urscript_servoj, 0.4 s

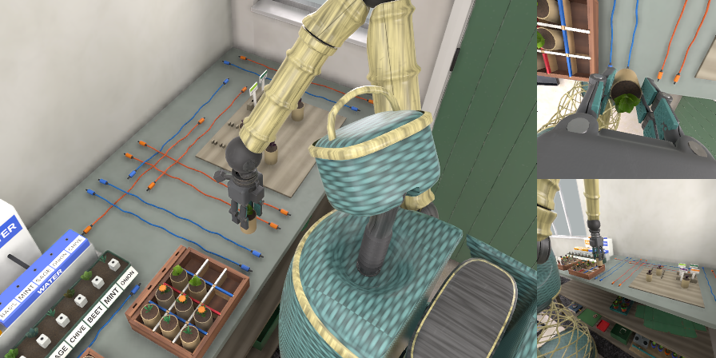R joints 158 17 25 142 -48 -34 -118, 449 -124 993, 0 -1 -100, 0 -100 1, 44. Torso joints 613. Base. Camera -104 493 2060, 41 -53 -75, -78 -62 1
servoj([2.7536, 0.2947, 0.4420, 2.4778, -0.8444, -0.5879, -2.0611])
rq_move(154)
set_torso([0.613])
set_base([0.000, 0.000, 0.0000])

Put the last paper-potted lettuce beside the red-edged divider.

servoj([2.6941, 0.1635, 0.6637, 2.4419, -0.7780, -0.5687, -2.0026])
rq_move(159)
set_base([0.000, 0.000, 0.0004])
